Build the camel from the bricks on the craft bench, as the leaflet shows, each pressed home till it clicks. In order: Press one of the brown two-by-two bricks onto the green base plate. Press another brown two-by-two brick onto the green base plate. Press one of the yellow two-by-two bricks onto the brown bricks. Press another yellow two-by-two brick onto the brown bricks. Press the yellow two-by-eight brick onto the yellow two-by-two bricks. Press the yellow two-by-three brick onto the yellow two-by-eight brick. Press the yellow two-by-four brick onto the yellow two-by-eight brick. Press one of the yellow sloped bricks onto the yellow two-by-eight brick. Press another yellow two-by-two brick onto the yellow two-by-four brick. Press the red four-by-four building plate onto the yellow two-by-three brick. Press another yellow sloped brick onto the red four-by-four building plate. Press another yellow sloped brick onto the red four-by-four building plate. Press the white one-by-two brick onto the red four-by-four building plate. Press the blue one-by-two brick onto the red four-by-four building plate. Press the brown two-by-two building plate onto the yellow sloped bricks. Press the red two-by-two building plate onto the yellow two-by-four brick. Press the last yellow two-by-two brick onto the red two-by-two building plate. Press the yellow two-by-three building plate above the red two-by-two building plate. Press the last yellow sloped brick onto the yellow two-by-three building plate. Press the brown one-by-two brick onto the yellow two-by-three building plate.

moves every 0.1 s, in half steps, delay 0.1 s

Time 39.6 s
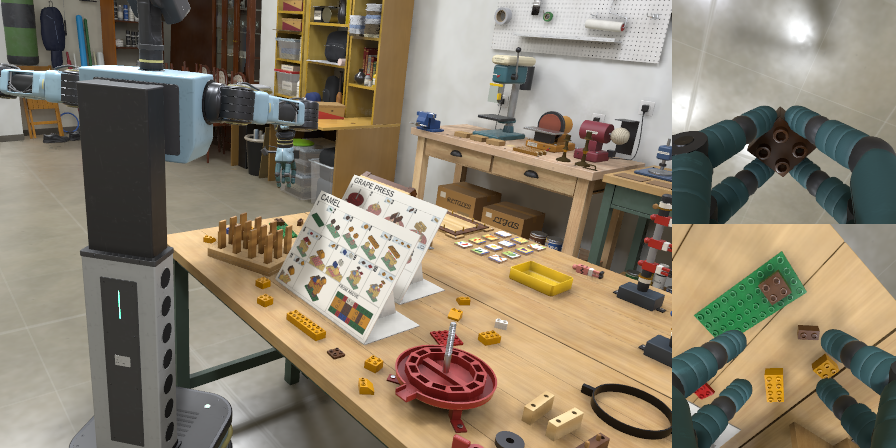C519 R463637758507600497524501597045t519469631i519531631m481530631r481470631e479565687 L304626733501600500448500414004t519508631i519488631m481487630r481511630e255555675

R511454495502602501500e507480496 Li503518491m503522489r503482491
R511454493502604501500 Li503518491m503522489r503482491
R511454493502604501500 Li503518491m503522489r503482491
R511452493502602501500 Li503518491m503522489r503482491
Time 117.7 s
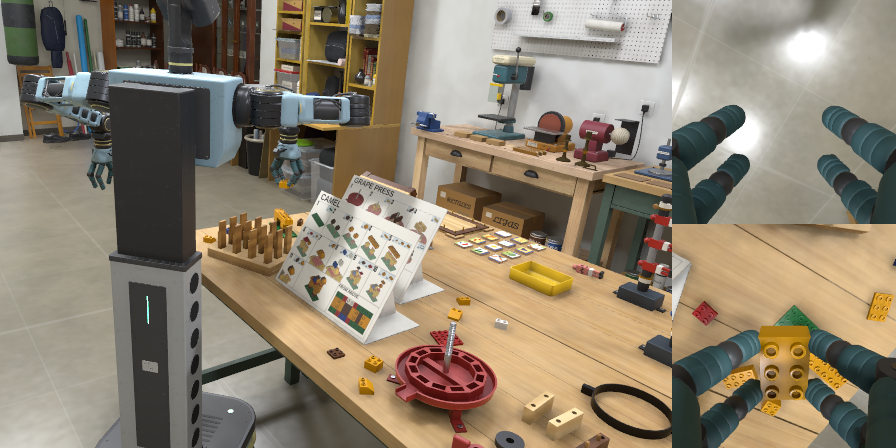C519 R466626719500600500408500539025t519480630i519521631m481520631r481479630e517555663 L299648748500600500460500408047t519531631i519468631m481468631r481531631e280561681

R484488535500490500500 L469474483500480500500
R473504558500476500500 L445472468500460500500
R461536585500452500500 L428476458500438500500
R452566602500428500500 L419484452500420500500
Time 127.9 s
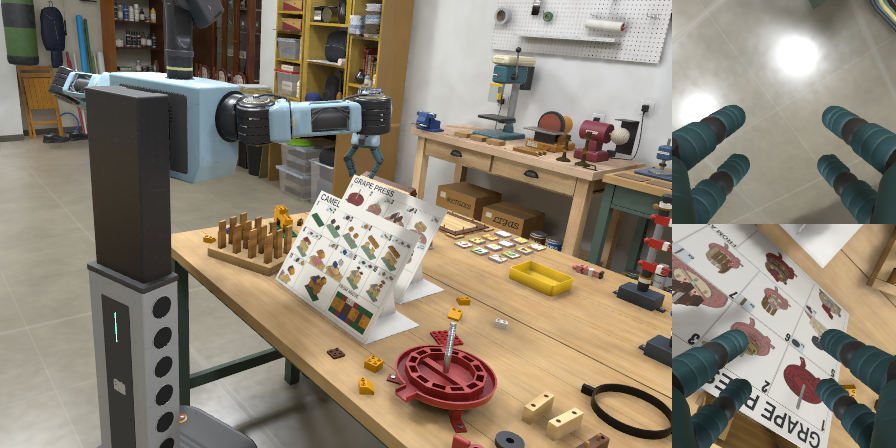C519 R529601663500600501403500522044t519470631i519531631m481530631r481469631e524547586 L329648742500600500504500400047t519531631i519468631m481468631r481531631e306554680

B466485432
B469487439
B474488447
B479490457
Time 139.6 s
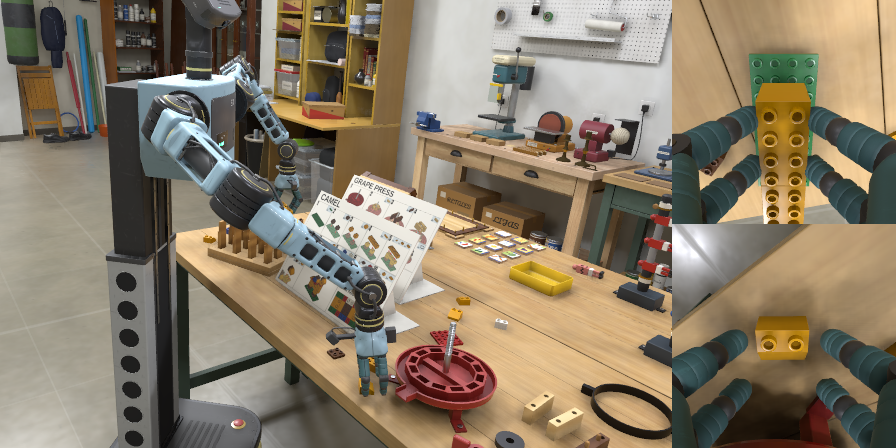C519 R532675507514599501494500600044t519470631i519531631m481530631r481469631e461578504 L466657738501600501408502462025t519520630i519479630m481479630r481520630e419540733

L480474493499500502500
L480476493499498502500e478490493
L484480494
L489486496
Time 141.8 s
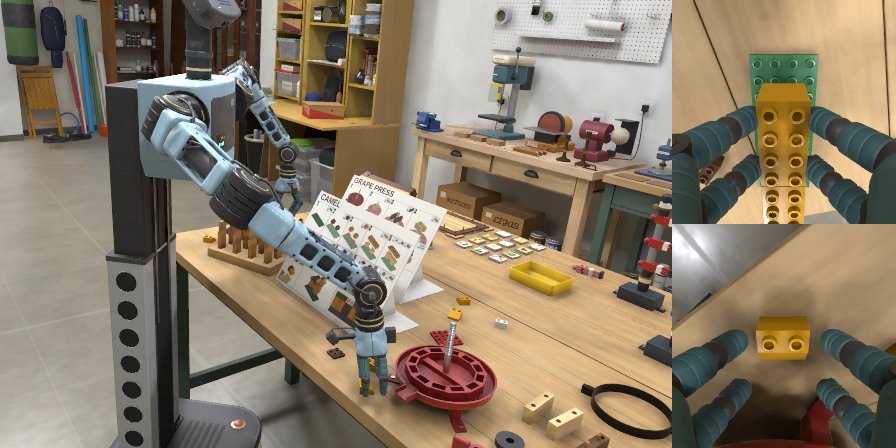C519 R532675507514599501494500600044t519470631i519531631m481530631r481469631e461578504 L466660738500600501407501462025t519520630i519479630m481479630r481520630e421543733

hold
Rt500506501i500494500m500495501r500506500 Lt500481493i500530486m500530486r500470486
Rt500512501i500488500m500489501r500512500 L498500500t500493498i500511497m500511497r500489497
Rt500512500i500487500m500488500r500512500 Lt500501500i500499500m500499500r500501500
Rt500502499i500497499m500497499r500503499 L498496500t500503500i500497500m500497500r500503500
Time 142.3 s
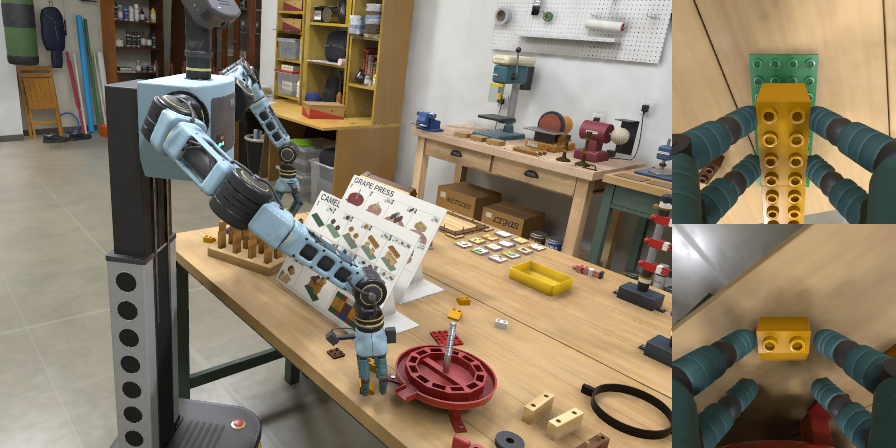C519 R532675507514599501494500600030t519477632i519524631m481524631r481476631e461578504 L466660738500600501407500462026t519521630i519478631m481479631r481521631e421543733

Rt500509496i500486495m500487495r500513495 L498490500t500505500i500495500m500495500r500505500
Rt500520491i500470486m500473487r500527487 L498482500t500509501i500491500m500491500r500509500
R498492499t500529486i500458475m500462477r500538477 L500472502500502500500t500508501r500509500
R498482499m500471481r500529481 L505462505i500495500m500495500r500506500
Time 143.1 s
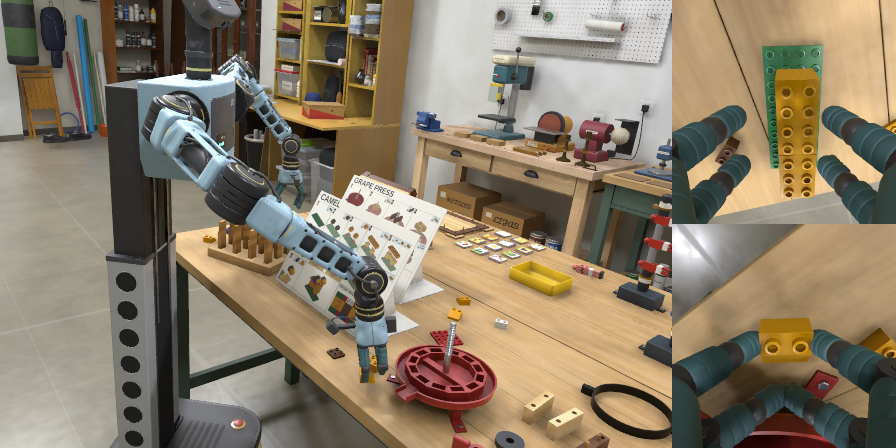C519 R532667508514599501494500600024t518481630i519522631m481505625r481495625e459575500 L469652741500600501406500466046t519531631i519469631m481469631r481531631e418540732

R460368598500480508500 L558474560500530498500
R453366612498474511500 L566488571500538500500
R450366619498470511500 L573500573500542500500
R451364621499468513500 L576508576500542500500
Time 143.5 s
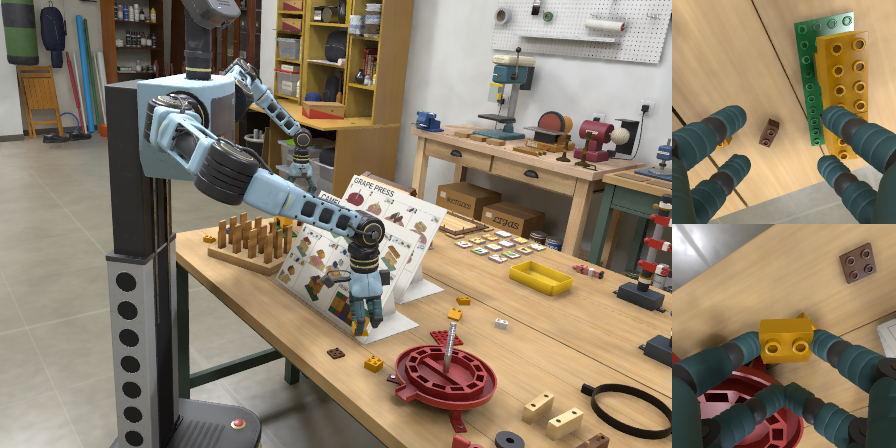C519 R526647523511599501483500599024t518481630i519522631m481505625r481495625e456564494 L478648750500600500402500482046t519531631i519469631m481469631r481531631e421543733

R451366623499468513500e521448511 L573516575500540500500
R450368625497468513500 L569522572502538500500
R447376630496470511500 L555530557502530500500
R445386632496472511500 L541538542502522500500
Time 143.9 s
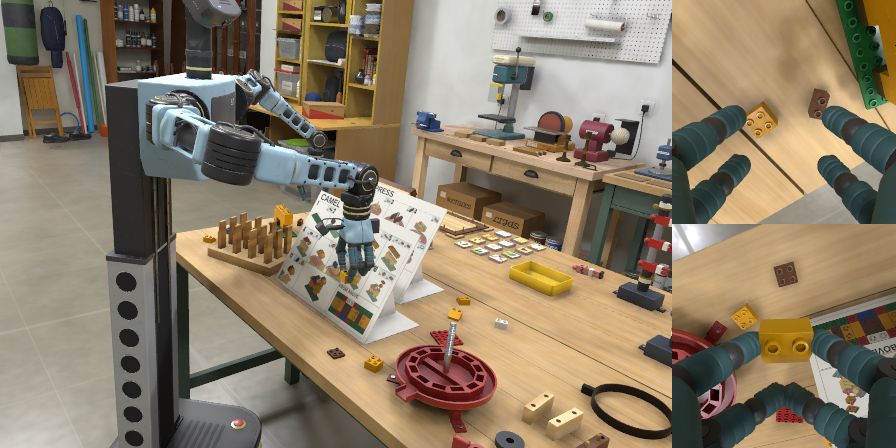C519 R519625543505600501466501594024t518481630i519522631m481505625r481495625e457556494 L490651762500600499400500504046t519531631i519469631m481469631r481531631e432551734

R446414628498478509500 L527540528502514500500
R451446614e547472549 L517538519502510500500
R463478585e536488539 L509532512
R474500554e525496529 L505526505
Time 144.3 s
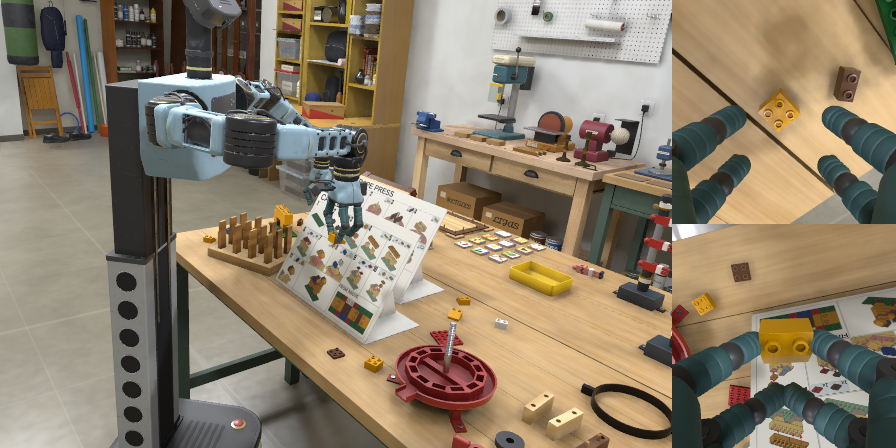C519 R511612563501600500456501590024t518481630i519522631m481505625r481495625e464550501 L495658767499600499401500513046t519531631i519469631m481469631r481531631e442558733

R486506526 L500516502
hold
hold
Ri499457474
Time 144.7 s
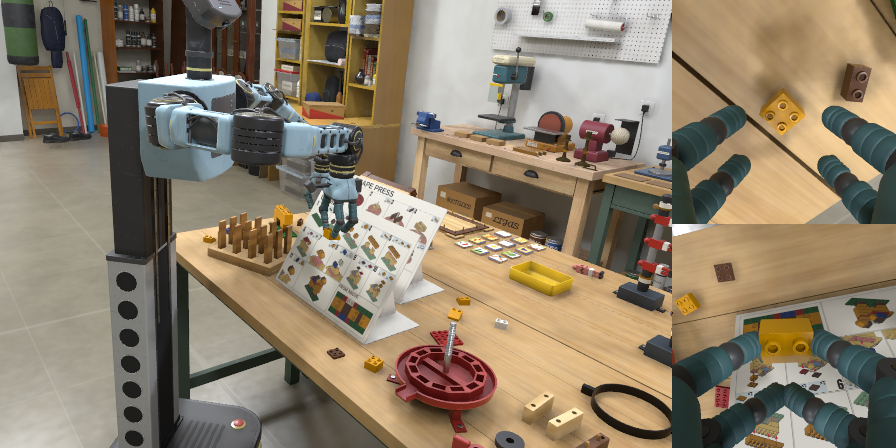C519 R509613568500600500456500590024t518481630i519522631m481505625r481495625e467550504 L495661768500600499401500513046t519531631i519469631m481469631r481531631e444561732

Ri499457473
Ri499457473
R498500499t501527488i499457473 L498510500501502498500t500495500i500505500m500504500r500496500
Ri499457473 L501532504501504498500
Ri498457473 L501552506500506500500t500495500m500504500r500495500
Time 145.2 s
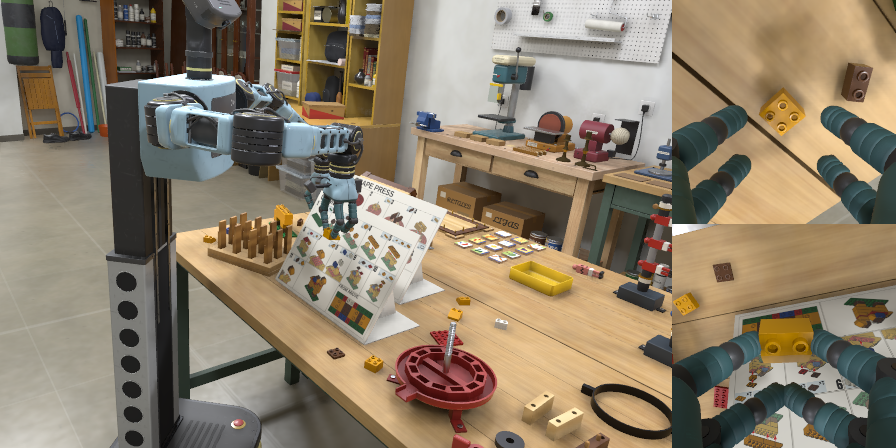C519 R509613568500600500455500590024t519481630i519522631m481505625r481495625e467550504 L495662768500600500401500514043t519529631i519470631m481470631r481530631e445561732

Ri498457474 L501560506500506500500t500495500i500505500m500504500r500496500
Ri498458474m500478486r500522485 L499558504500506500500t500495500i500505500m500504500r500496500
Rt500526488i498458475 L499548502t500495500m500504500r500496500
Ri498458475m500479486r500522486 L498536499t500495500i500504500m500504500r500496500
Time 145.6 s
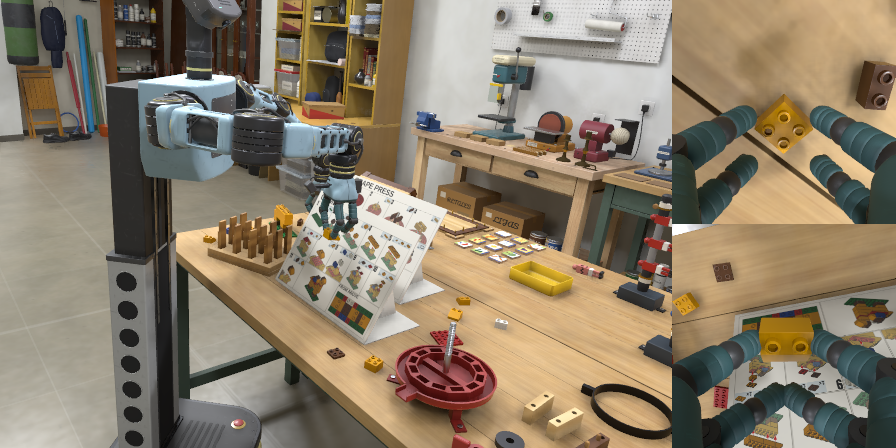C519 R509613568500600500455500590024t519481630i519522631m481505625r481495625e467550504 L496671769500600499401500517031t519523631i519476631m481475631r481525631e450568729

Ri498458475r500521486 L498524499t500495500i500504500m500504500r500496500
Ri498459475 L498516499t500495500i500504500m500504500r500496500
Rt499525489i498459475 Lt500495500i500504500m500504500r500496500
Ri498459475 Lt500495500i500504500m500504500r500499500
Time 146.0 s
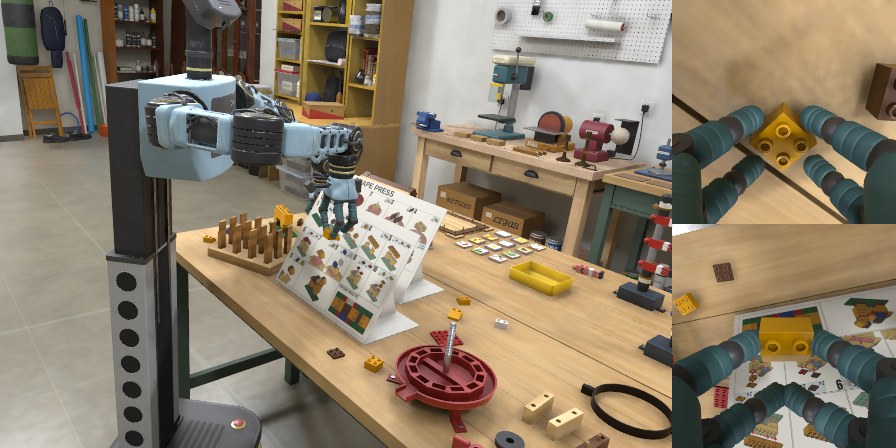C519 R509613568500600500455500590024t519481630i519522631m481505625r481495625e467550504 L496675770500600499402500518021t519517631i519480631m481479631r481521631e453573727

Ri498459475 Lt500495500i500504500m500504500r500502500
Ri498459475 Lt500495500i500504500m500499500
Ri498459475 Lt500495500i500504500
Ri498459475 Lt500495500i500504500
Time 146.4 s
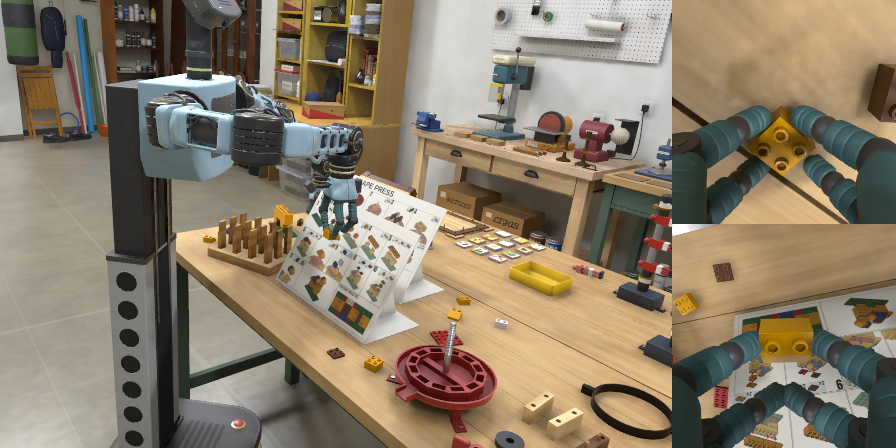C519 R509613568500600500455500590024t518481630i519522631m481505625r481495625e467550504 L496676770500600500402500518010t519511631i519484631m481482631r481522631e453573727

Ri498459475 Lt500495500i500504500
Ri498459475 L497494497t500499500i500501500
Ri498459475 L497488497t500497498i500506497m500508498r500493498
Ri498459475 L498464499t500494496i500512495m500514496r500487496
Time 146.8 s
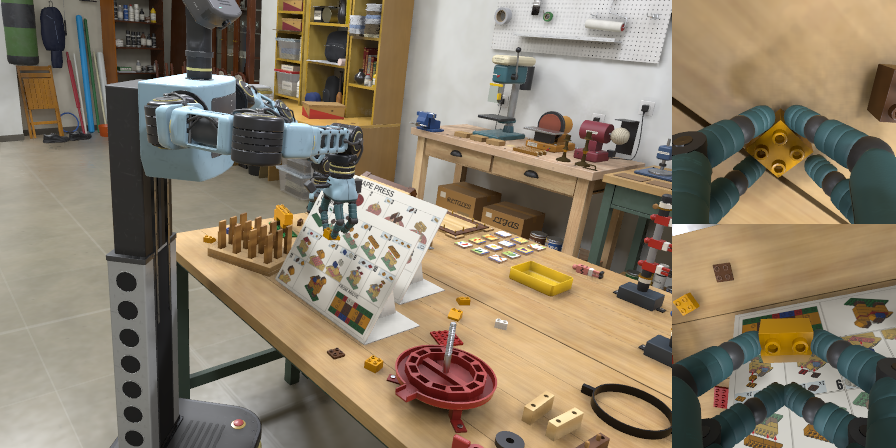C519 R509613568500600500455500590024t518481630i519522631m481505625r481495625e467550504 L496676769500600500402500517005t519508631i519487631m481480631r481522631e453573727

Ri498459475 L498430499t500491496i500514494m500515495r500485496
Ri498459475 L498396499t499492496i500511495m500510496r500490497
Ri498459475 L498372499t499491496i500511495m500509496
Ri498459475 L497376497t499490495i500513494m500511495r500490496
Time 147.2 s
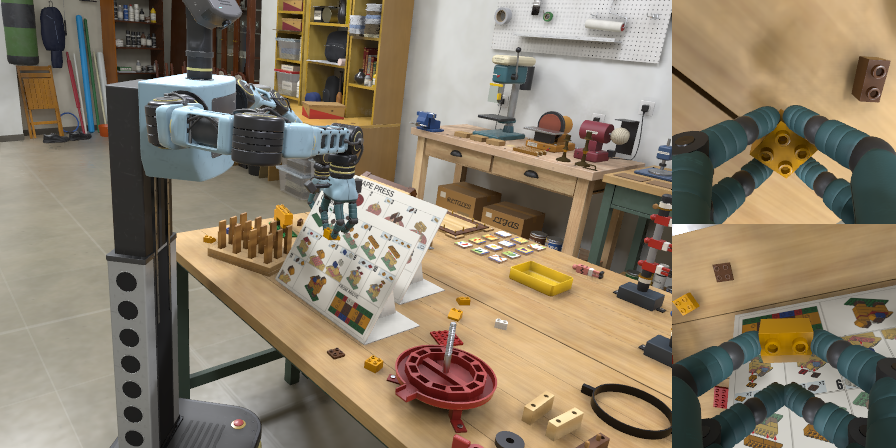C519 R509613568500600500455500590024t518481630i519522631m481505625r481495625e467550504 L496665770500600500402500518001t519507630i519490630m481485630r481515629e448566730

Ri498459475 L498398499t499489495i500515493m500514495r500488495
Ri498458475 L498432499t499488494i500516492m500515494r500487494
Ri498458475 Lr500487495
Ri498458474
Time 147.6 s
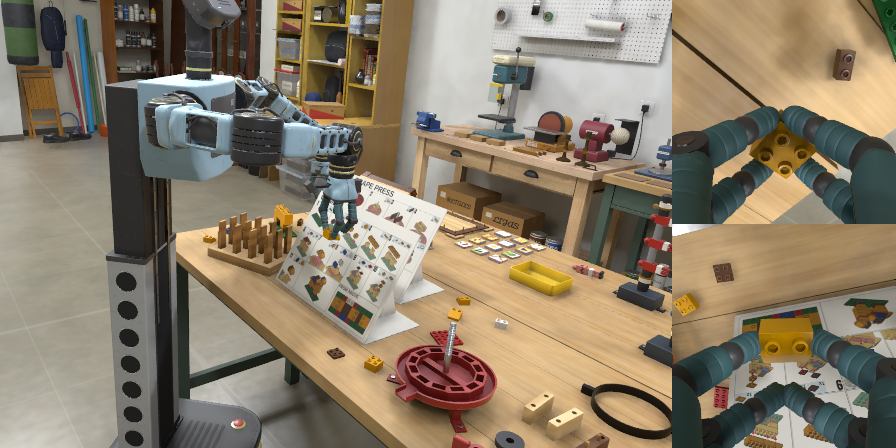C519 R509613568500600500455500590024t518481630i519522631m481505625r481495625e467550504 L496649769500600500402500518000t519506630i519490630m481486629r481514629e440556733

Ri498459475 Lt499493497i500510496m500508497r500494498
Rt501525489i498459475
Ri498459475m500479487
Ri498459474
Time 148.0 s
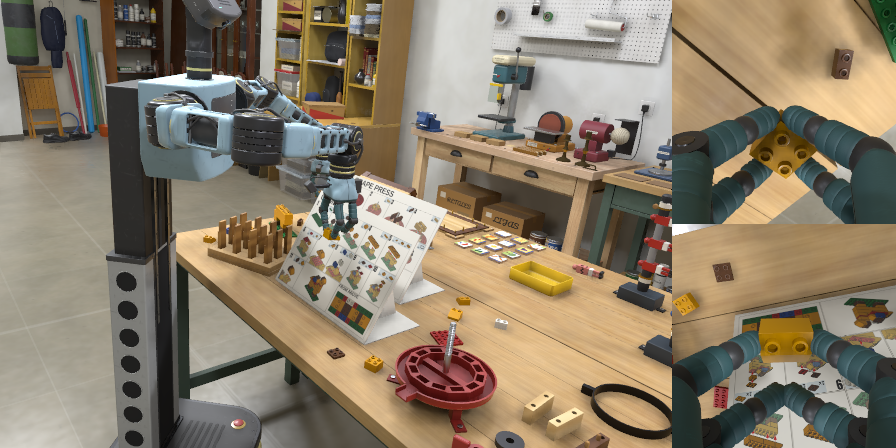C519 R509613568500600500455500590024t519481630i519522631m481505625r481495625e467550504 L496649770500600500402500518001t519507630i519490630m481485630r481515629e439556734

Ri497459474
Ri498459475 B500499502
Rt499525489i498459475m500479486 B498497508
Ri498459475 B496494518
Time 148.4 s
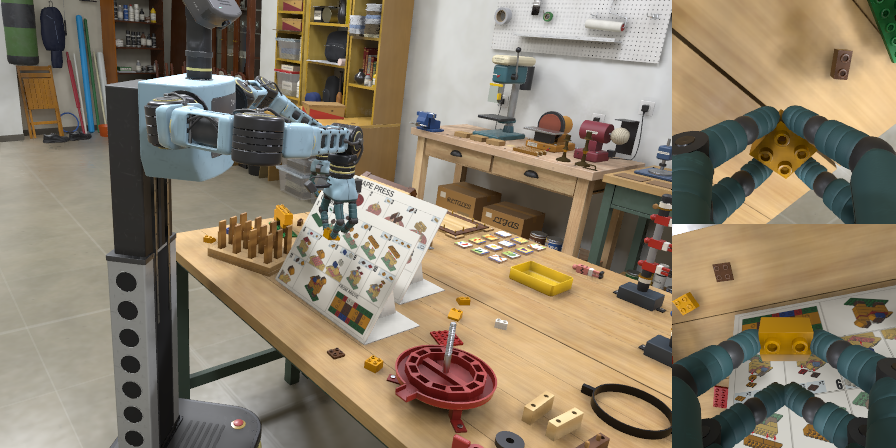C519 R509613568500600500455500589024t520481630i519521631m481505626r481495625e467550504 L495649770500600500401500517001t519507630i519490630m481485630r481515629e439556734

Ri498459475 B495491528
Ri498459475 B494487537
Ri498459475 L497496497 B492484545
Ri498459475 B490482553
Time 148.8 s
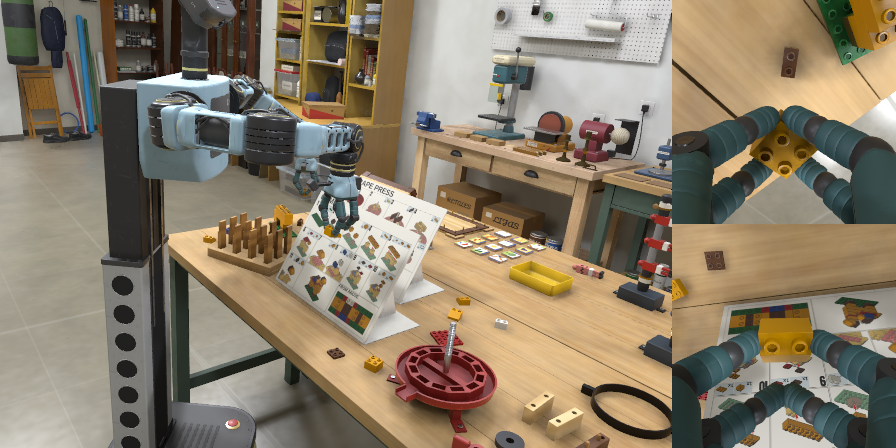C519 R509613574500600500447500585024t519481630i519521631m481505626r481495625e473550505 L477649773500600500400500508001t519507630i519490630m481485630r481515629e427555732

Ri498459475 B490480559
Ri498459475 B489477566
Ri497459475 B488475571
Ri497459475 B487474576
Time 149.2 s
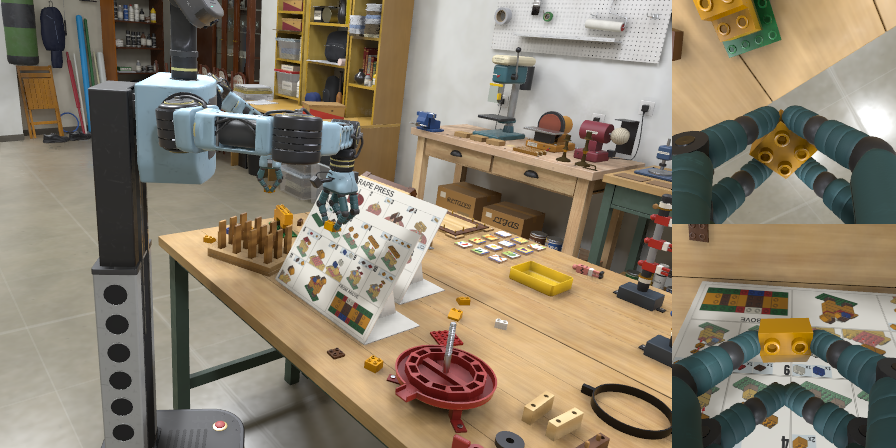C519 R509613585500600500432500574024t519481630i519521631m481505626r481495625e485550511 L440649775500600500401500489001t519507630i519490630m481485630r481515629e400555726

Ri497459475 B487473579
Ri497459475 B486472581
Ri497459475 Lr500492497 B486472582
Ri497459475 B487472582
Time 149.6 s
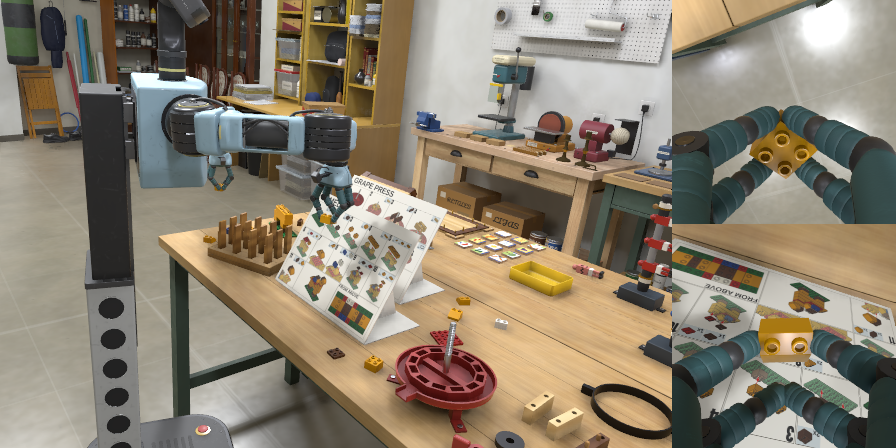C519 R505613599500600500417500556024t519481630i519521631m481505626r481495625e499550521 L393649767500600500406500466001t519507630i519490630m481485630r481515629e366555711

Ri497459475 B487472580
Ri497459474 B487473578
Ri497459474 B487474575
Ri497459474 B488476570
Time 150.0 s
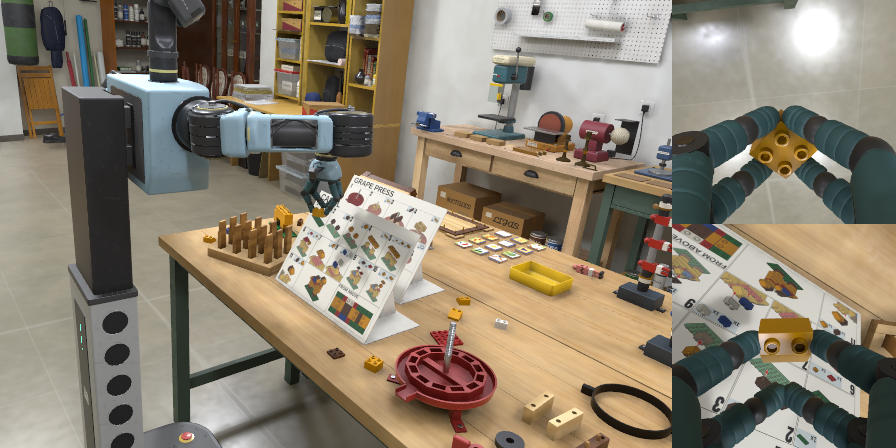C519 R498613612500600500406500534024t519481630i519521631m481505626r481495625e511550535 L350648749500600500417500445001t519507630i519490630m481485630r481515629e337556687

Ri497459474 B489478564
Ri497459474 B490480558
Ri497459474 B491482551
Ri497459474 B492485543
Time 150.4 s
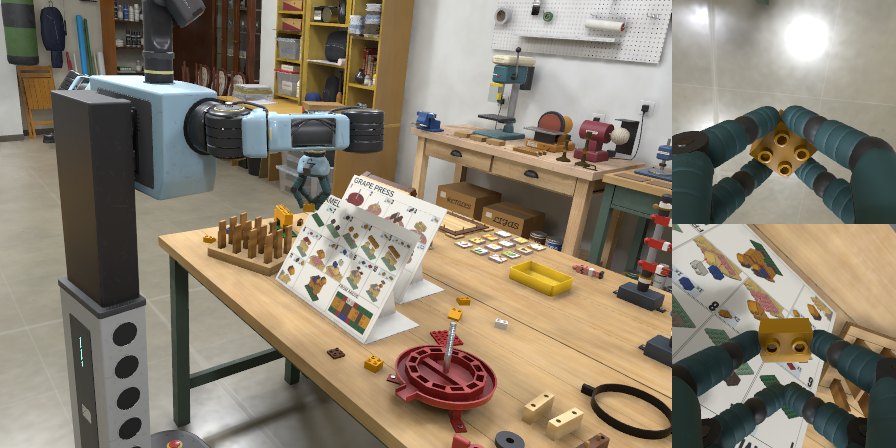C519 R490613620500600500401500516024t519481630i519521631m481505626r481495625e518550548 L319649727500600500428500430001t519507630i519490630m481485630r481515629e317556663

Ri497459474 B494489534
Ri497459474 B496492525
Ri497459474 B497495515
Ri497459474 B499498507
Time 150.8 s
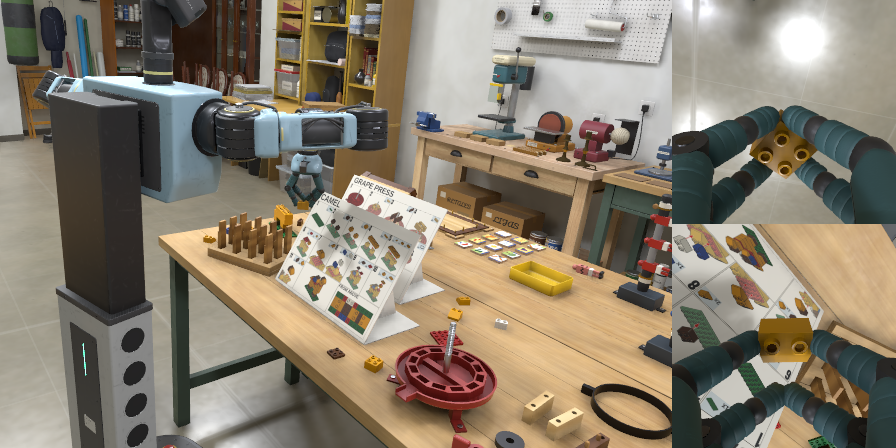C519 R486613624500600500400500507024t519481630i519521631m481505626r481495625e520550556 L305648714500600500435500424001t519507630i519490630m481485630r481515629e309556649

Ri497459474 B505502506
Ri497459474 B514507514
Ri497459474 B524513525
Ri497459474 B533518535
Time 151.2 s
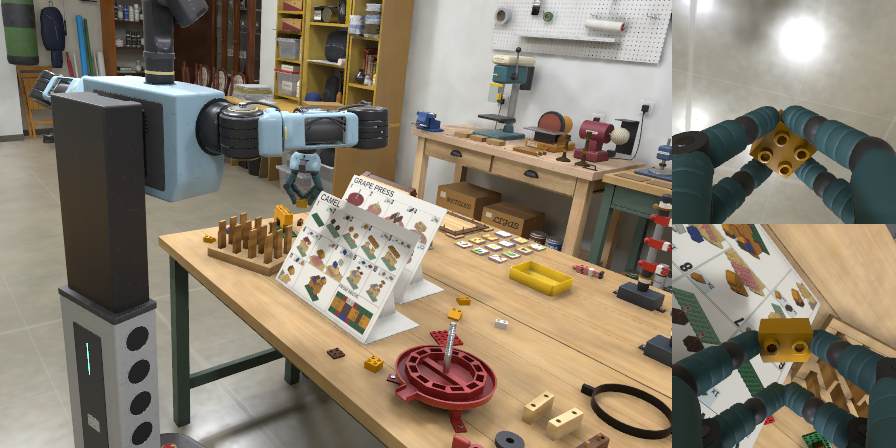C519 R485613630500600501400500503024t519481630i519521631m481505626r481495625e521550561 L301648714500600500438500422001t519507630i519490630m481485630r481515629e307556648

Ri497459474 B541522543
Ri497459474 B547525549
Ri497459474 B551528553
Rt500525490i497459474 B553529556
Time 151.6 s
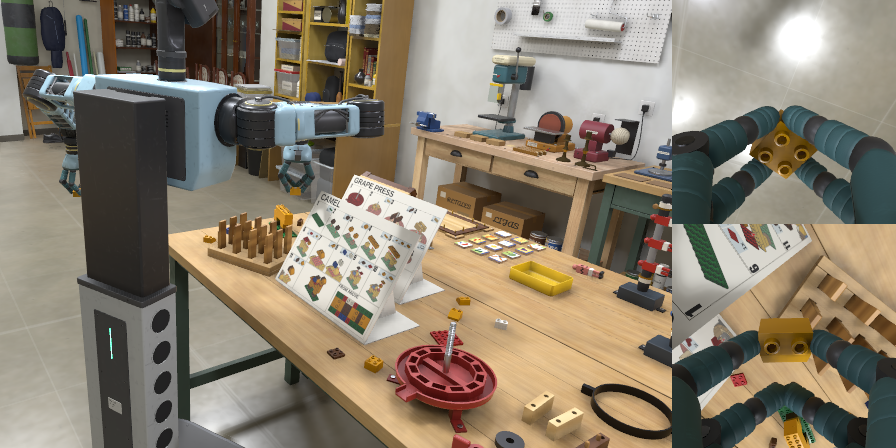C519 R476613663500600500401500490024t519481630i519521631m481505626r481495625e521550595 L283648722500600500449500414001t519507630i519490630m481485630r481515629e298556655

Ri497459474 B553529557
Ri497459474 B551528555
Ri497460475 B548527550
Ri496461476m500480487r500520487 B542524545
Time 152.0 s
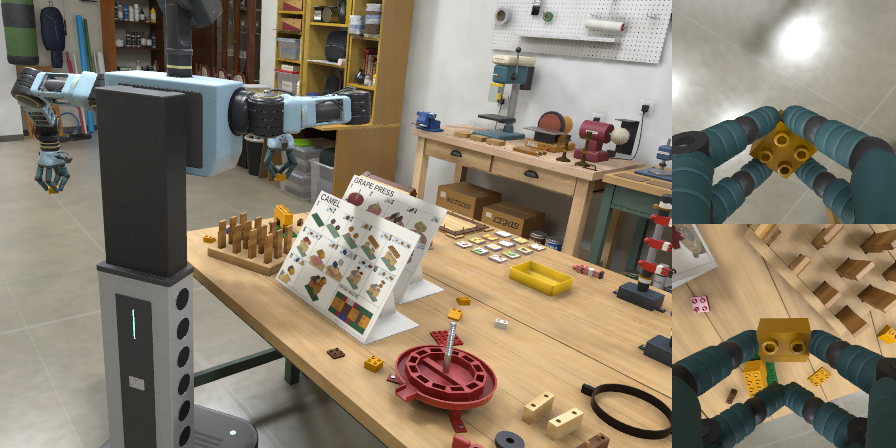C519 R459613700500600500404500474024t519480631i519521630m481505626r481495625e516550641 L259649726500600500464500407001t519507630i519490630m481485630r481515629e285556662

Rt500525489i496461476 B535519538
Ri496461477m500481488r500519488 B527514529
Ri496462478 B518509518
Ri496462478 Lt499493497i501510496m501508497r501491496 B508504508
